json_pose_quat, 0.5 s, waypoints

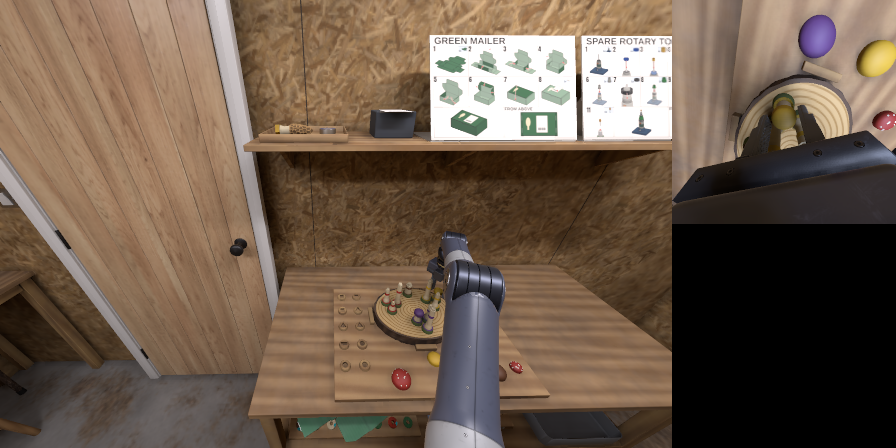R 659 -256 109, -1 0 -100, -81 -58 0, 41. Base. Camera 33 151 760, 87 -1 -49, -1 -100 0
{"arm": {"position": [0.659, -0.256, 0.109], "rotation": [0.001, 0.889, -0.458, -0.003], "gripper": 0.041}, "base": [0.000, 0.000, 0.000]}

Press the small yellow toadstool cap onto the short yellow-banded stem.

{"arm": {"position": [0.659, -0.256, 0.125], "rotation": [0.001, 0.889, -0.458, -0.004], "gripper": 0.040}}
